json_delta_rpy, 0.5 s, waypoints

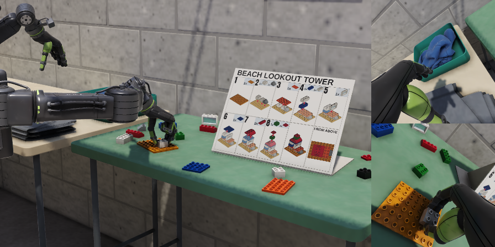R 634 -44 30, 1 0 -100, 100 -7 1, 25, tips 15 27 124, 24 67 125, 6 67 125, -10 43 56, -22 42 51. L 450 414 249, 0 0 -100, -92 -39 0, 96, tips 15 12 123, 21 -106 124, 4 -106 125, -13 -107 122, -28 -104 102. Base. Camera -356 -1574 564, 56 79 -25, 81 -58 -1

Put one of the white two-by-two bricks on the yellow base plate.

{"right": {"position": {"x": -3.2, "y": -1.0, "z": -13.5}, "rotation": {"roll": 0.2, "pitch": 0.6, "yaw": 0.0}, "grip": 0.11, "thumb": {"thumb_x": 3.9, "thumb_y": 33.2, "thumb_z": -13.8}, "index": {"index_x": -2.3, "index_y": -17.9, "index_z": -6.0}, "middle": {"middle_x": -0.9, "middle_y": -16.9, "middle_z": -6.8}, "ring": {"ring_x": -0.3, "ring_y": -0.5, "ring_z": -0.2}, "little": {"little_x": 0.5, "little_y": -0.4, "little_z": 0.3}}, "left": {"position": {"x": 0.7, "y": -0.6, "z": 0.0}, "rotation": {"roll": 0.1, "pitch": -0.1, "yaw": -0.1}}, "base": {"forward": -0.1, "left": 0.1, "turn_left": 0.0}}
